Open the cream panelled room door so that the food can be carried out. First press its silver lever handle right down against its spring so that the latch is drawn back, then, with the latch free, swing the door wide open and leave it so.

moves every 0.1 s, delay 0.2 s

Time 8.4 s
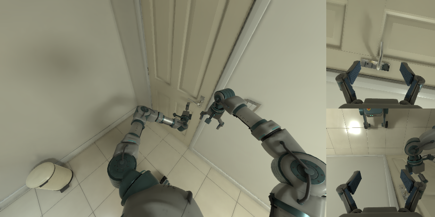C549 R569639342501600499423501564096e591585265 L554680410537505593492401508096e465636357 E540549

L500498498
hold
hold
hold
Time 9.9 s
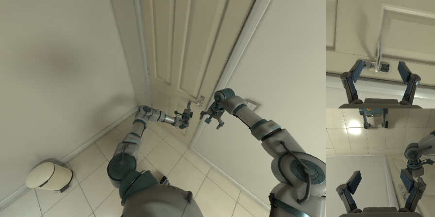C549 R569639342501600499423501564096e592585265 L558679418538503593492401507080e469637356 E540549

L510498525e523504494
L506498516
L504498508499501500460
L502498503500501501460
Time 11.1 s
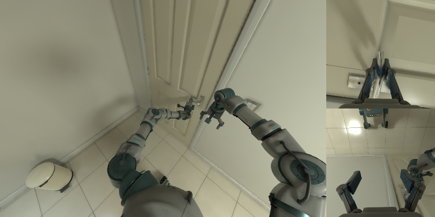C549 R569639342501600499423501564096e591584265 L565681437538504592491401508014e481639354 E540549

L502511499489500488500
L503512498487500487500
L504512497487500487500
L505512496487501487500
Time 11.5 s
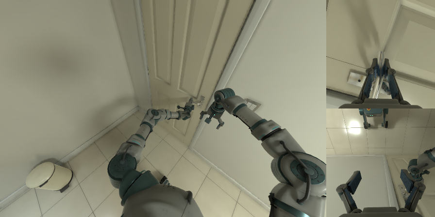C549 R569639342501600499423501564096e591584265 L565685437539511591475406522014e481642353 E540549

L506511496487501487500e505505497
L507511495487501486500e505504497
L508510494487501486500
L508510494487501487500
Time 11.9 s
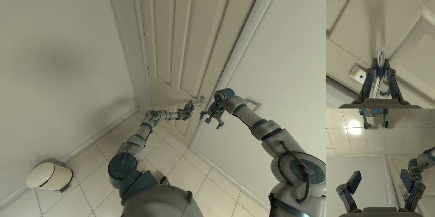C549 R570639342501600499423501564096e592585265 L567691436542520589456419539014e481644353 E540549

L509508493488501488500
L508506494490501490500
L506503495494501494500
L506502496
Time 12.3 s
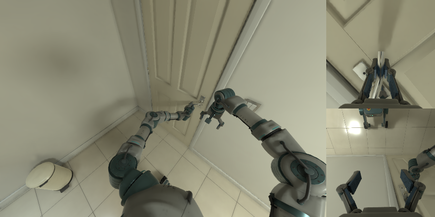C549 R570639342501600499423501564096e592585265 L568694434546525585444434549014e480646352 E540549

hold
hold
L500502490496502497500
L494502484496504497500
L485502477496506497500
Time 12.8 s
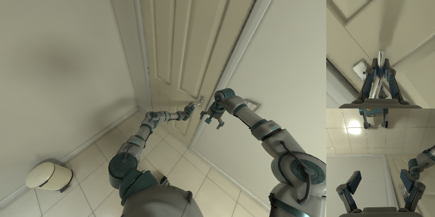C549 R570639342501600499423501564096e592585265 L569694434546525585443435550014e479646352 E540549

L480502473497507497500e465498505
L473501470498508498500e459496504
L469500470500509501500e455495502
L463498471504509504500e453493499
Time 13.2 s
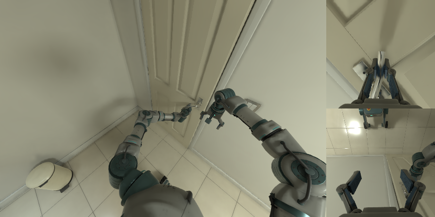C549 R570639341501600499423501564096e592584264 L559694425552525581447435554014e461644354 E540549

L459494473509509507500
L456492475512509508500
L456492477512509508500
L455491479513509508500
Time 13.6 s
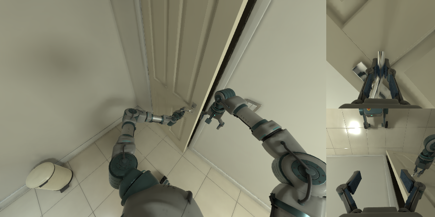C549 R570639341501600499423501564096e592585264 L541693413561523576460426554014e437640352 E540549

L455490481514508508500
L454490482514508508500
L454490483514508507500
L453491485514507506500
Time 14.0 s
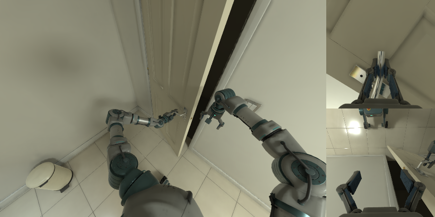C549 R570639341501600499423501564096e592585264 L523689405568517571475414545014e422636347 E540549

L452490486514507506500
L452491488514507505500
L452492489513507504500
L452494491510507503500
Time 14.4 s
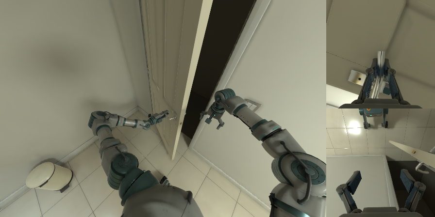C549 R570639342500600499423501564096e592585265 L500684398578510562490404527014e401626335 E540549

L452496493507507502500
Re496502503 L451498495505507501500e486490484
L450500496503507500500e489493486
L450501498502507500500
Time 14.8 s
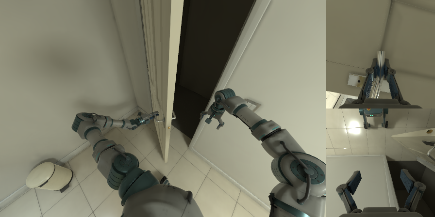C549 R570639342501600499423501564096e592585265 L481682394584506553496401517014e394619328 E540549

L449502500501507500500
L450502503502507501500
L450502505502507501500
L450502507502507501500
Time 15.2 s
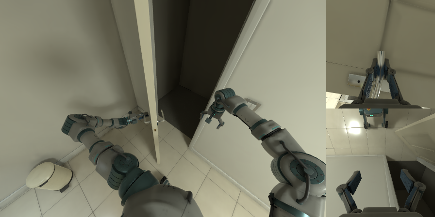C549 R570639342501600499423501564096e592585266 L457681391592505540498401517014e390615323 E540549

L451503509503507500500
L453503511503506500500
L458503512503505501500
L467503512503504501500
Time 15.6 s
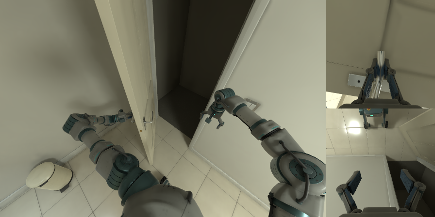C548 R570639343501600499423501564096e591585267 L434681393596505526501401517014e392619328 E540549

L478503511503502500500
L492503508503500500500
hold
L506503505503499500500
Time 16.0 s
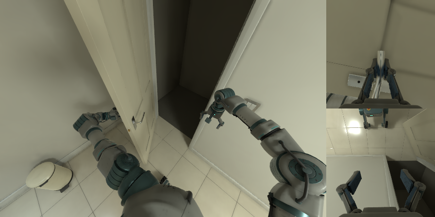C548 R570639343501600499423501564096e592585267 L420680395598506519502402517014e397625332 E540549

hold
hold
hold
B498502499
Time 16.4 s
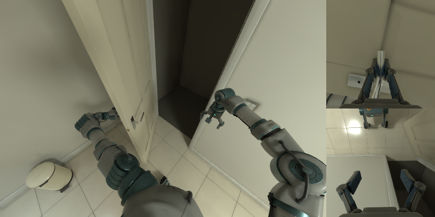C548 R570639343501600499423501564096e592585267 L420681395598506520502402517014e397625332 E540549

B494506496
B489510494
B484514492
B480517489
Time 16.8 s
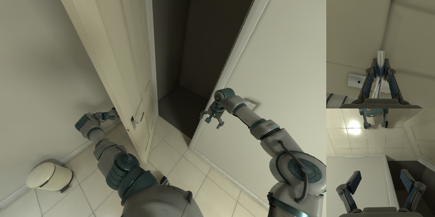C548 R569639343500600499423501564096e590585268 L420680395598506520503401517014e395625333 E540549

B476521486
B472525485
B467528483
B464531480
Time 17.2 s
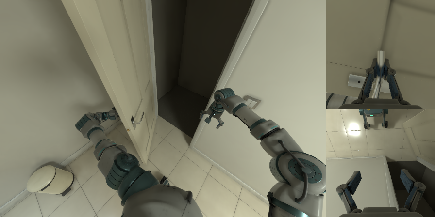C548 R569639343500600499423501564096e590585268 L420680396598506519503401517014e395626333 E540549

B461534478
B458537477
B455539476
B453541475
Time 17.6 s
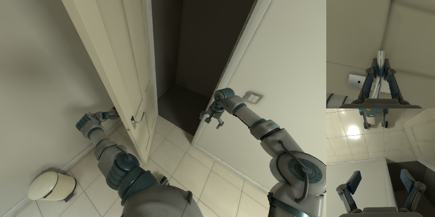C548 R569639343500600499423501564096e587585266 L420680396598506519503401517014e393626333 E540549

B451543473
B448545472
B447547471
B446548471
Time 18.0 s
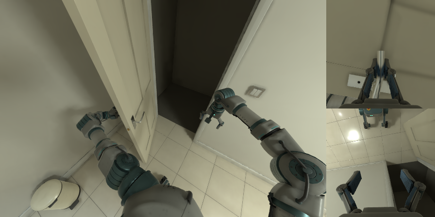C549 R569639342500600499423501564096e590585266 L420680396598506519502402517014e396626332 E540549

B445548470
B446547471
B446548471
B446548470
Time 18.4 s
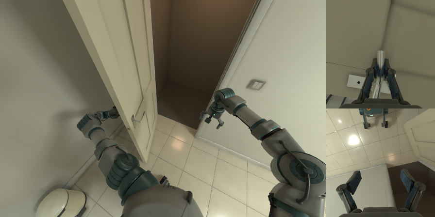C549 R570639341501600499423501564096e588584262 L422681397598505519502402518015e395626331 E540549

B446547471
B448546472
B450544473
B451543473
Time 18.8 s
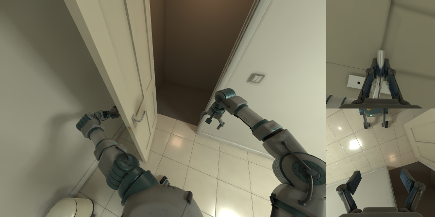C549 R570639340500600499423501564096e589584260 L422681397598506520502402518015e394625329 E540549

B454541475
B457538477
B459535478
B463532480
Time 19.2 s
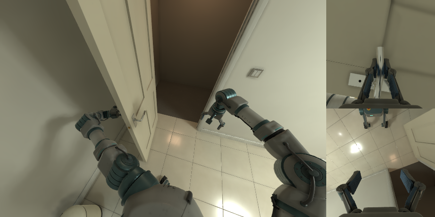C549 R571639340501600499423501564096e591584259 L423681396598505521502401516016e395625328 E540549

B467529482
B470526483
B474522486
B479519488
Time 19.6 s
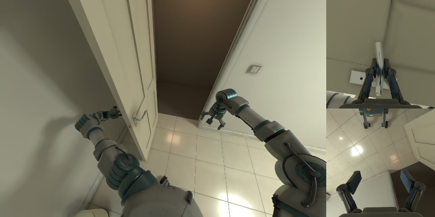C549 R571639339501600499423501564096e593584259 L423681395598505520502401515016e397624327 E540549

L496497483 B483515490
B487511493
B492507496
B497503498
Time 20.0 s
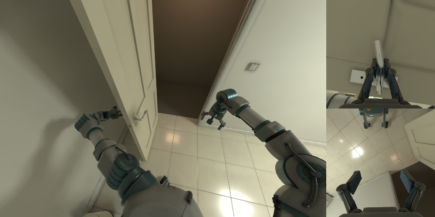C549 R572639339501600499423501564096e595584260 L424682395598505520502401515015e398624326 E540549

hold
hold
hold
hold
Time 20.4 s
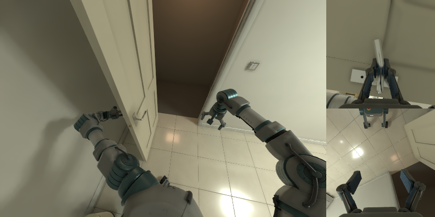C549 R572639339501600499423501564096e595583259 L424682394598505520502401515015e398624326 E540549

L494497485
hold
hold
hold
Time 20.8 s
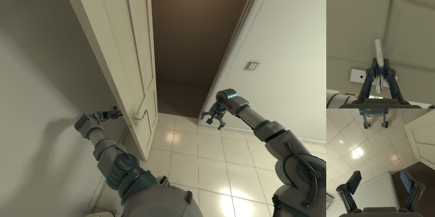C549 R571639339500600499423501564096e594584260 L423681395598505520502401515014e397624327 E540549

L495498486
L500495494500500500540
L500495494500500500540
L499496495501499500540
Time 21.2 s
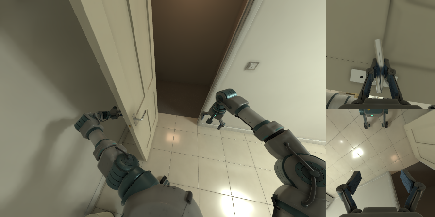C549 R571639340501600499423501564096e594584261 L423681395598505520502401515014e397625327 E540549

R500499499 L499499498500499500540
L500500501500500500540
L493500499500500500540
L483499495500499500540
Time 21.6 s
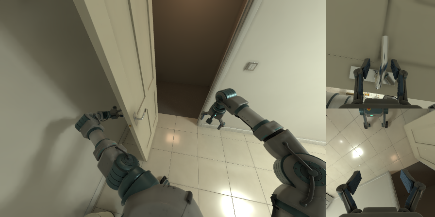C549 R571639341501600499423501564096e593584265 L422680397598505520502401514055e398626331 E540549

L472497490500495500539
L464498485500490500500
L459498478500485500500
L459498471500482500500
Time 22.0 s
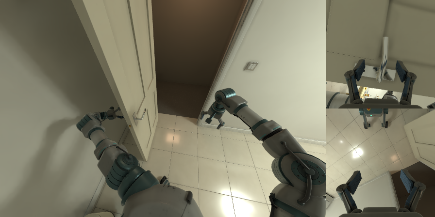C549 R570639341501600499423501564096e593584264 L415681395597505523502401514088e398626330 E540549

L463498465500481500500
L467498461500482500500
L474498463500483500500
L481498468500484500500
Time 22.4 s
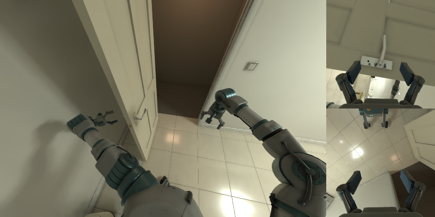C549 R571639341501600499423501564096e593584264 L396681381587505549498401514096e392616323 E540549

L490498480500489500500
L497498492
hold
hold
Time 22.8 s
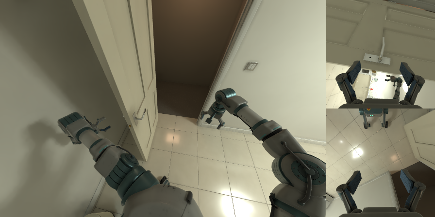C549 R571639342501600499423501564096e593584265 L388681371575505566495401513096e390611321 E540549

hold
hold
L502498499
hold
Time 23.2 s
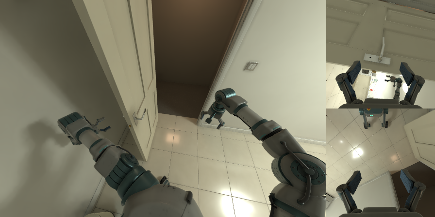C549 R571639342501600499423501564096e593584265 L388681371576505565495401513096e390611321 E540549

hold
hold
hold
hold
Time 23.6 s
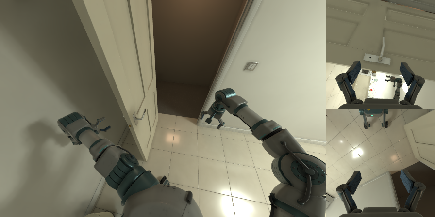C549 R571639342501600499423501564096e593584265 L389681371576505565495401513096e390611321 E540549

hold
hold
hold
hold
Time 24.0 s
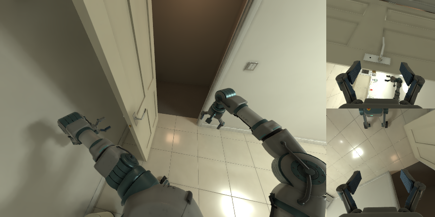C549 R571639342501600499423501564096e593584265 L389681371576505565495401513096e390611321 E540549

hold
hold
hold
hold
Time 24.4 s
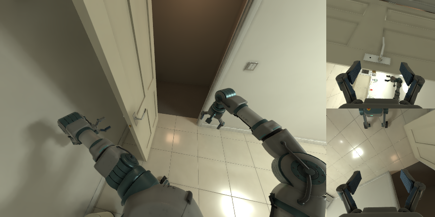C549 R571639342501600499423501564096e593584265 L389681371576505565495401513096e390611321 E540549

done
